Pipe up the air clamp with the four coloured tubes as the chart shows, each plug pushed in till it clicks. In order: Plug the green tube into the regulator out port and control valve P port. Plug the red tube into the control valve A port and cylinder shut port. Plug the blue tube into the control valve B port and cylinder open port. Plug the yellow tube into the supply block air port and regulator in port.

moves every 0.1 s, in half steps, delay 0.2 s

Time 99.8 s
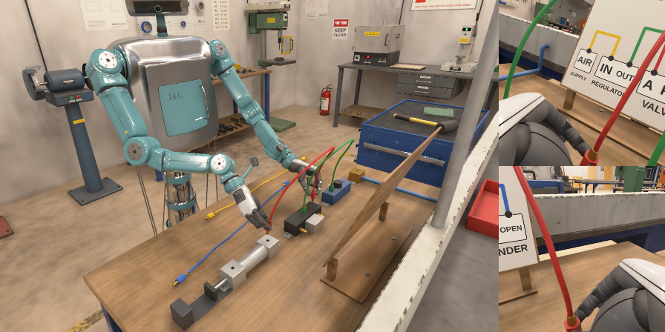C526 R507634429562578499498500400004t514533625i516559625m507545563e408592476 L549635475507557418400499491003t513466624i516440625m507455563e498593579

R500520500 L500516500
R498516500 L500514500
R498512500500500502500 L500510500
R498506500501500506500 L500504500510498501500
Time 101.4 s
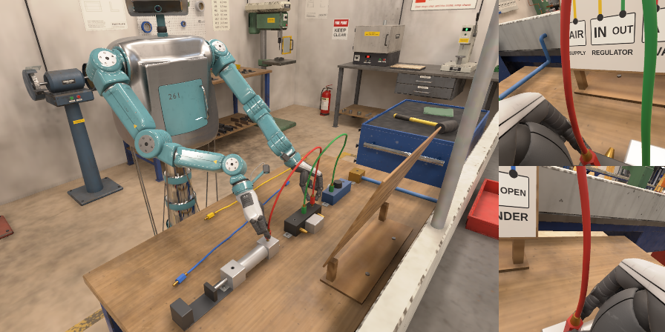C526 R506641429541591499498500400003t514534624i516559625m507545563e418586476 L549641476503591458401498489003t514466624i516440625m507455563e503583563

Lt502490497i502510497
Lt502488496i502512496
Lt502486495i503514495
Lt501484495i502516494
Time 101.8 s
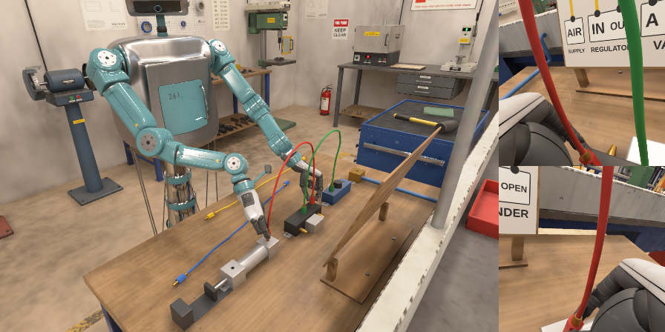C526 R506641429539592500498500400003t514534624i516559625m507545563e419585476 L549641476502592461401498489003t514466624i516440625m507455562e503583561

Lt502483494i503517493
hold
hold
hold
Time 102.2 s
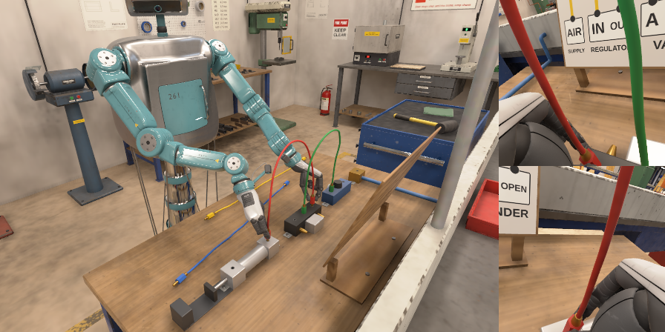C526 R506641429539592500498500400003t514534624i516559625m507545563e419585476 L549641476502592461401498489002t514465624i516440625m507455562e503583561

R498508500
hold
hold
Lt502489496i500511496
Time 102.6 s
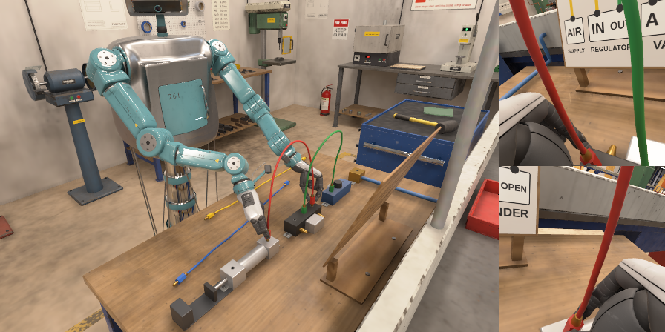C526 R506641429539592499498500400003t514534624i516559625m507545563e419585476 L549641476502592461401498489002t514465624i518441625m507455562e503583561

Lt502487496i500513496
Rt500519493 Lt503485495i501515495
Lt503482494i502517494
hold
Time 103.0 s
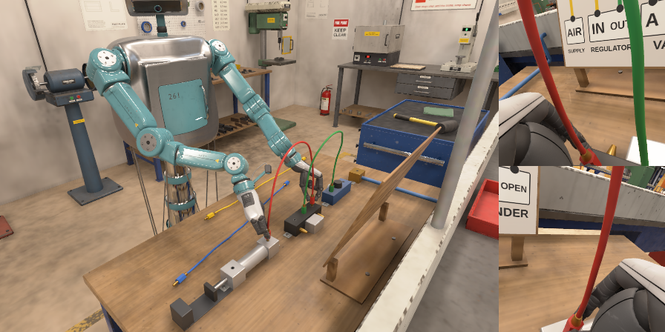C526 R506641429539592500498500400003t514534624i516559625m507545563e419585476 L549641476502592461401498489003t514465624i516440625m507455562e503583561

hold
R496516502t500524491i504477490e496500496 L498510498t504479492i504521491
R496524504t503536482i507466480m500500501e497498494 L496518498t506467483i507532482m500500501
R494530503t504540478i508462476e498498496 L496526498t506462480i508536479
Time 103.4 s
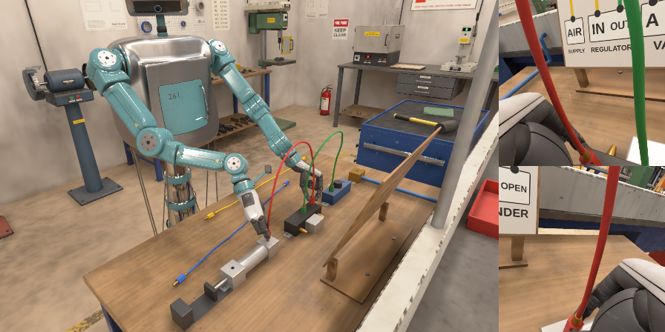C526 R506641429539592500498500400003t514534624i516559625m507545563e419585476 L549641476503592461401498489002t514465624i516440625m507455562e503583561

R496530504t506540478i506462476e502498498 L496532500t506462479i507537478
R494536503t507541478i506463477 L494532501
R492544503t509540478i507462477m500500499 L492538503
R491548505 L492542501m500500499
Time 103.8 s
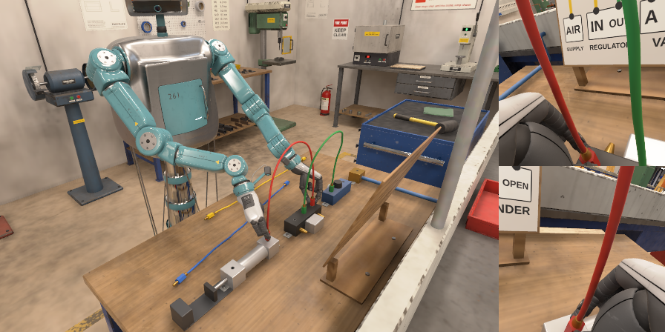C526 R507643430540592499499499400001t511535624i517558625m507545563e419585475 L549643476503592460401499489001t514464623i516441625m507455563e502583560

R491548505 L492546503
R491538507
hold
hold
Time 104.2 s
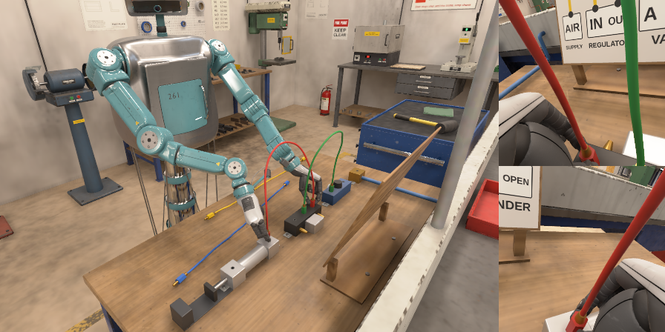C526 R507645430540592499499499400000t508538622i517558625m507545563e420584475 L549644476504591460401500489000t515463623i517440625m507455563e501583560

hold
hold
hold
hold
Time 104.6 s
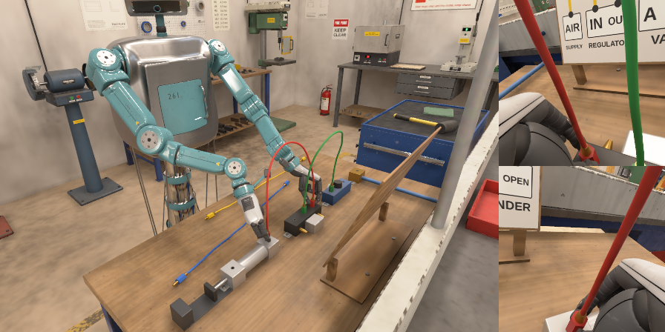C526 R507645430540592498499499400000t508538622i517559625m507545563e420584475 L549645476504591460401500489000t515462622i517439625m507455562e501583560

hold
hold
hold
R496520502
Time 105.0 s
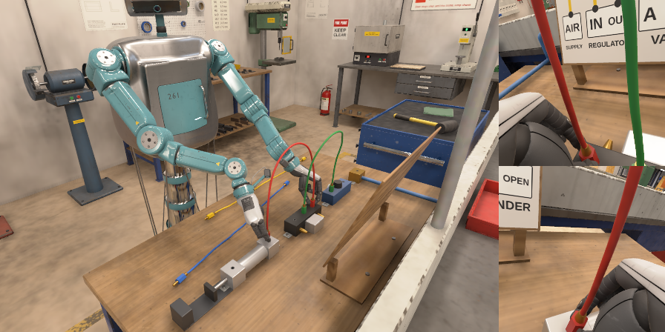C526 R507645430540592498499499400000t508538622i517559625m507545563e420584475 L549645476504591460401500490000t515462622i517439625m507455562e501583560

R498502500t509527488i504470485e495498491
R500500500t503510497i501489496
Rt500499500i500501500
hold
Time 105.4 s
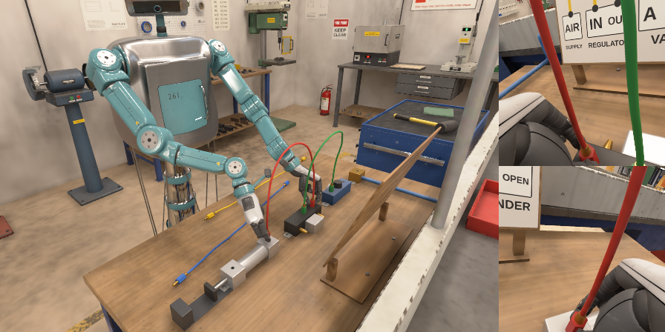C526 R506645430539592499498500400000t508538622i517559625m507545562e420584475 L549645476504591460401500490000t515462622i517439625m507455562e501583560

Rt501498500i500501500
Ri500501499
Rt500496500i500502499
Ri500502499
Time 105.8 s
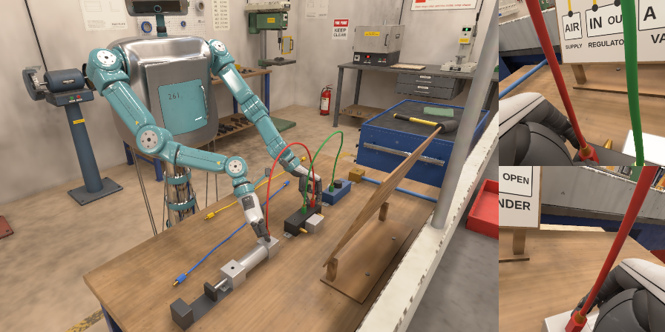C526 R506644430538592500498500400003t507536623i517562626m507545562e420584474 L549645476504591460401500490000t515462622i517439625m507455562e501583560

R502500498
R500488498
R500476498
R500472498500500500500t501499500m500500501
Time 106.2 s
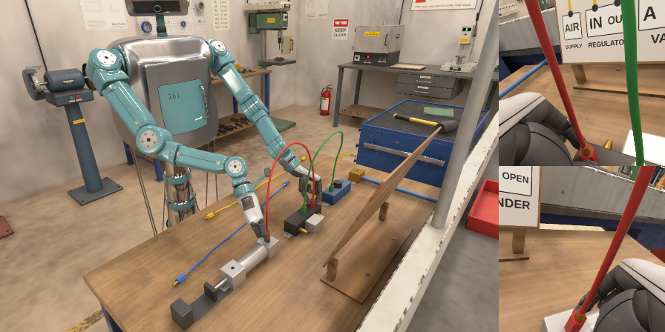C526 R506644430538592500498500400007t508532623i517565625m507545562e419584474 L549645476504591460401500490000t515462622i517439625m507455562e501583560

R500474498t504498501i499499500m500499505
R500484498t505498501i498499500m500499506
Rt505498501m500500506
Rt504499501m500500503
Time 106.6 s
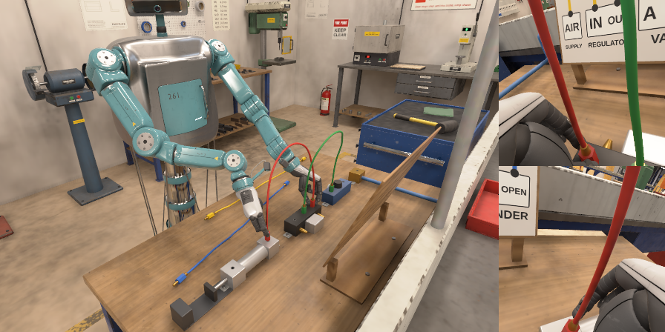C526 R505639430539592499498500400008t509531623i517565625m507545564e417585473 L549645476504591460401500490000t515462622i517439625m507455562e501583560

Rt503501501m500500506
Rt502504501i500497501
Ri500497500
Rt500505500i500496500
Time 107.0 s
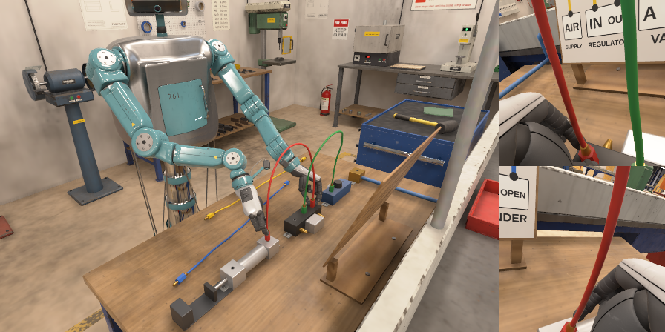C526 R505638430539592500498500400009t514530624i516564625m507544570e416585473 L549645476504591460401500489000t515462622i517439625m507455562e501583560

Rt500505500i500494500
Rt500505500
Rt500505500i501495500
Rt500505500i500499500
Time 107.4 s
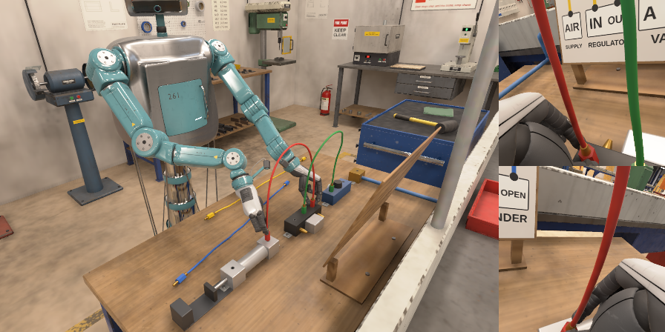C526 R505638430539592500498500400002t515535625i516560626m507544574e417585473 L549645476504591460401500489000t515462622i517439625m507455562e501583560

Rt500505498i501493498
Rt502516494i503482494m500500498
Rt503525489i505472488m500500497
Rt503527488i505471487
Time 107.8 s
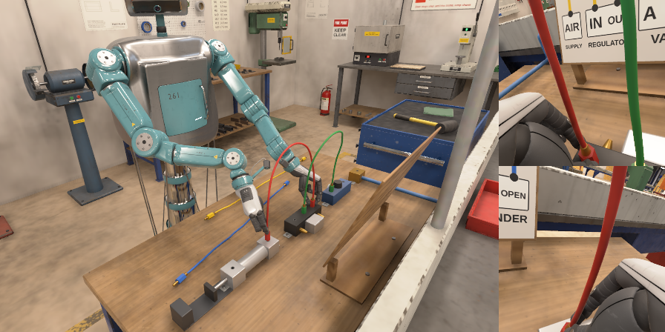C526 R505637430539592500498500400000t515538625i516558626m507544574e417585473 L549645476504591460401500489000t515462622i517439625m507455562e501583560

Rt503524490i505475489m500500497
Rt501517494i502483493m500500497
Rt501514495i502487495m500500497
R502504498m500500497
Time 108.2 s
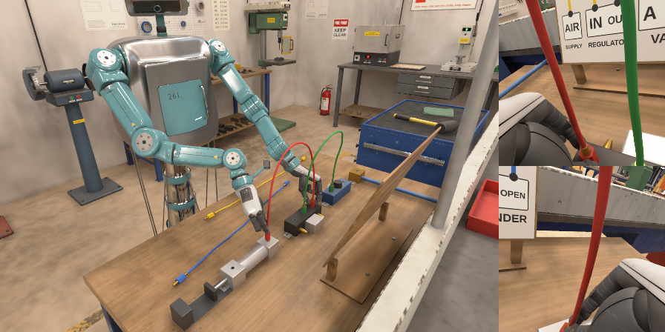C526 R505638430539592499498500400000t515538625i516555626m507544571e417585473 L549645476504591460401500489000t515462622i517439625m507455562e501583560

Rm500500497
Rm500500497
Rm500500497
hold
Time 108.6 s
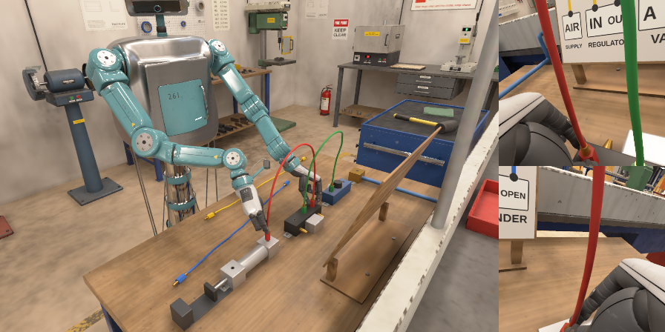C526 R505637430539592499498500400000t515538625i516555626m507544566e416585473 L549645476504591460401500489000t515462622i517439625m507455562e501583560

R502510498m500501498
R502518498
R502526500t501515495i502485494
R500534502t501518494i503482493m500500499
R496542502t502520492i504480491
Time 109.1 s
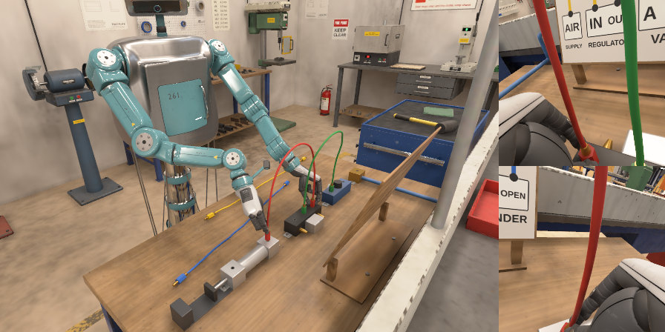C526 R505638430539592499498500400000t515538625i516555626m507545564e417585473 L549645476504591460401500489000t515462622i517439625m507455562e501583560

R494548503t502523491i504478490
R493554505t503525490i505476489
R493556507t503527488i505474487
hold
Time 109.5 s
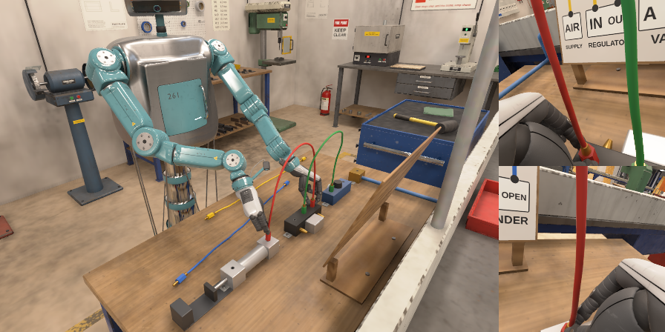C526 R506638430541591498499499400000t515538625i516555626m507545563e417585473 L548645476504591460401500490000t515462622i517439625m507455562e501583559

R495550510t503527488 L494534503
hold
hold
hold
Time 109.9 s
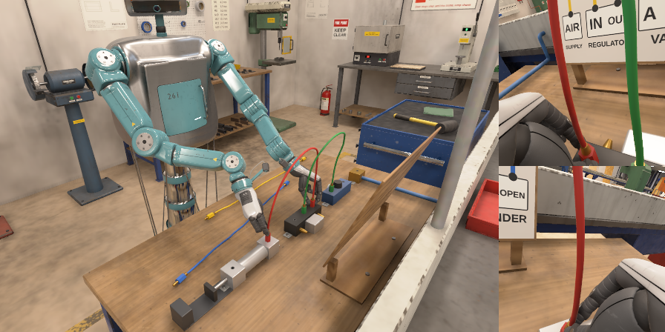C526 R506639429541591497498498400000t516539624i517555626m507545563e417585474 L548645476504591460401500489000t515462622i517439625m507455562e501583559

hold
hold
R500530504 L496520504
R502514500 L498508502
R502506498 L500502500
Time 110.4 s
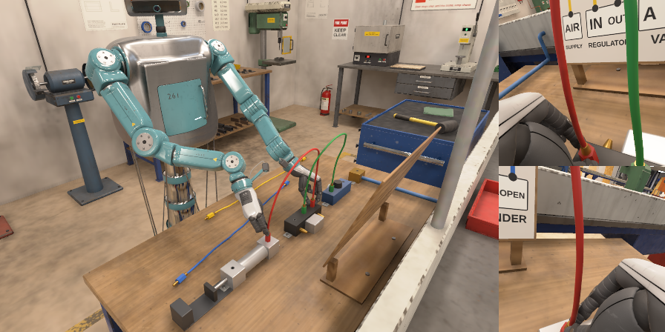C526 R505639429541591498498498400000t516539624i517555626m507545563e417585474 L548645476504591460401500489000t516462622i517438625m507455562e500583559

R502502498 L498500502t504472487i505531485
R502500498t502517493i503483493m500500502 L498498502500500502500t501490497i501511497
R502500500t500499498i500501498m500500504 L498498502t501500500i500499500
R502498500t500487500i499514500m500497508 L498496502t500501500i500499500
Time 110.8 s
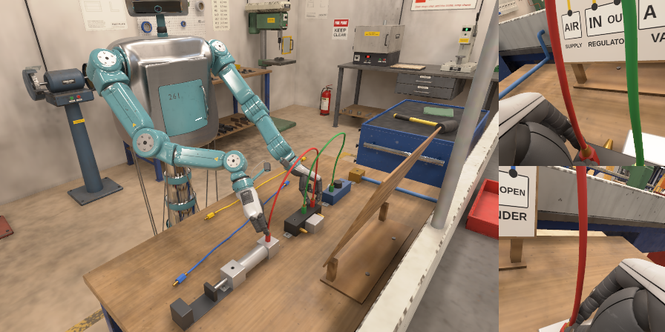C526 R506639429539592500498500400000t515538625i517555626m507545563e417585473 L549644476503592461401499489000t515462623i516439625m507455562e501583560

R500494500t500485500i498516500m499499509 L498494502t500501499i500499499
R494482501496496504500t500485500i498515500 L499484506506502499500t500502499i500499499
R486474502493492511500t500493500i499506500 L496472514512506497500t500508500i500496500m500500502
R479464506490486519500t499499500i499501500m500500502 L493460523519510494500t500511501i500492500m500501506e524492521
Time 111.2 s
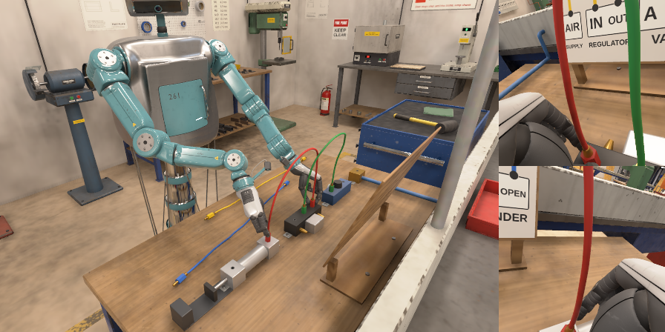C526 R506638429538592499499500400013t515527624i516568625m506543572e417585473 L548643476502592461401498489004t515464623i516435625m507455562e501583561

R471458509487480527500t500501500i500499500 L490458537527514493500m500502507
R460462512482476532500e473500473 L488458555535518492500t500506501i499498500m499502508
R450470513480472536500 L486464573539520490500t500503501m499500506
R444480512480472536500 L488474591539520490500m499499504
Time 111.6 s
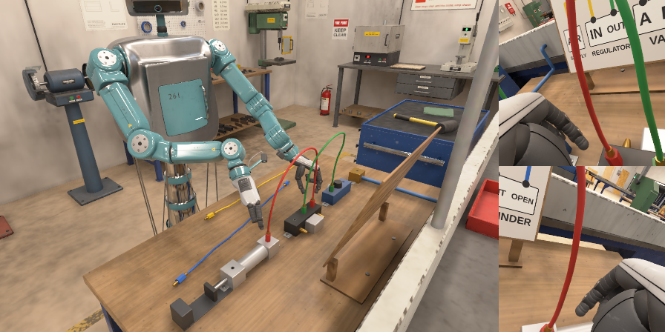C526 R500630430524597495511492401019t515523624i515571625m506543574e413586470 L547635483504597476400504498017t515474623i516428625m507457568e506582565

R442490512482472536500 L488486605539520490500m500499502
R443502510482474536500 L490496612537518490500m500500502
R443510508482476534500 L491502614535516490500m500500501e523490579
R443516506483478530500 L495508614535516492500e521486579
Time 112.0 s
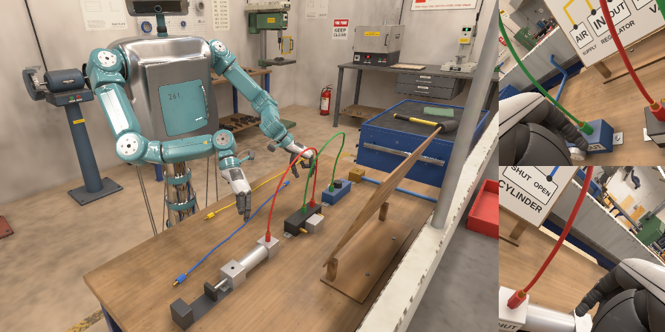C526 R487626433500599483534484407018t515524624i515571625m506543574e406586465 L544630504511599503402510515018t515476624i515429625m506457573e512582578

R445520504485478530500 L497514614535516492500e517486580
R445526504485478530500 L497520614533516492500
R447530502485476530500 L500522613533516492500
R449538502482476532500 L500528611535516492500
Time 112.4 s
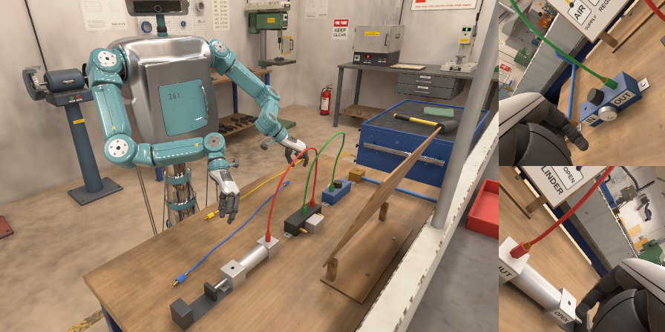C526 R475630433482593469553483417018t515524624i515571625m506543574e398587462 L544632528520595525405512529018t515476624i515429625m506457574e516580595

R452544501482476534500 L498536606537518490500
R458550499480474536500 L500544593539520490500
R466554502480472536500e490500497 L500548574539520490500
R478550502483476530500 L501546548533516492500
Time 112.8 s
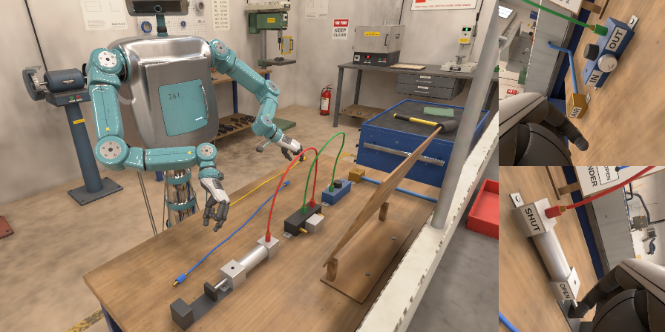C526 R464637433468582453570488430018t515524624i515571625m506543574e391588460 L544638552531584545411509544018t515476624i515429625m506457574e517577610

R490538501487482523500 L499536524525512493500
R498522502 L497520506
R500508500500498504500 L498508500504502498500
L500502500
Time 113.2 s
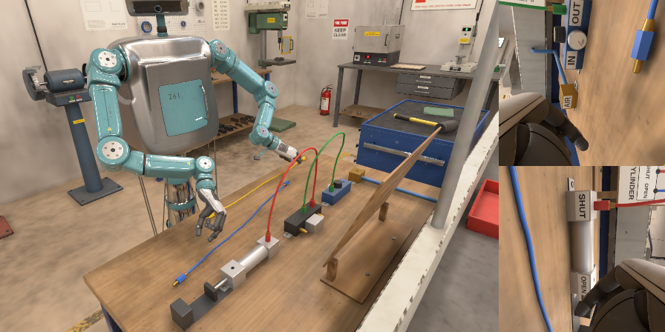C526 R459646433461569439582496443018t515524624i515571625m506543574e390589460 L545645562541570558417504555018t515476624i515429625m506457574e515578612

R500500500500500500500
hold
hold
B501496500
B505485500
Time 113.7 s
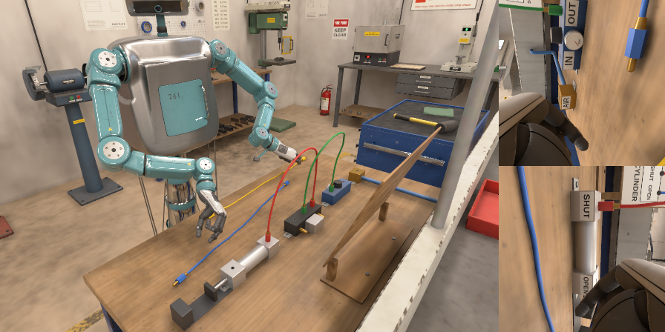C526 R459646433461568439582497443018t515524624i515571625m506543574e391589461 L545646562542570558417504555018t515476624i515429625m506457574e515579612

B510470500
B514458500
B516451499
B516452499
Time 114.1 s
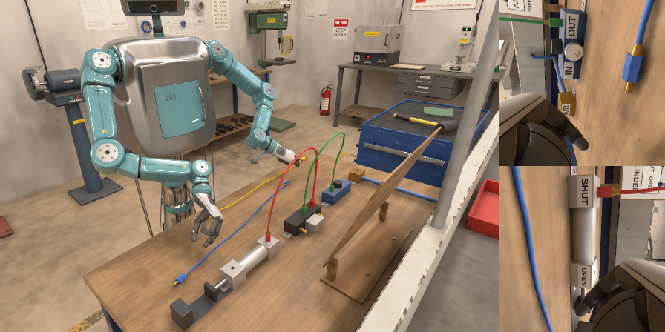C526 R455646425460568439582497443018t515524624i515571625m506543574e388589455 L541646554542570558417504555018t515476624i515429625m506457574e512579606

B514458500
B510470500
B505485500
hold
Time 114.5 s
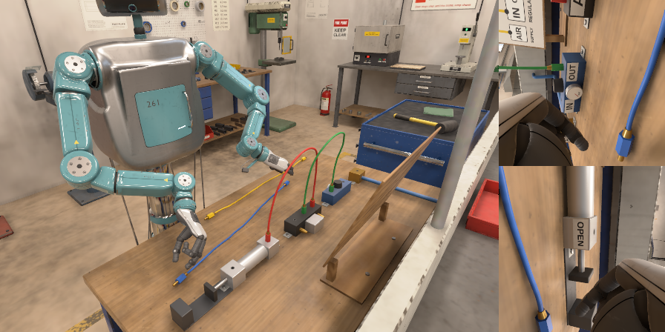C526 R446647405460569439582497443018t515524624i515571625m506543574e379589435 L532646534542570558417504555018t515476624i515429625m506457574e503579586

hold
hold
hold
hold
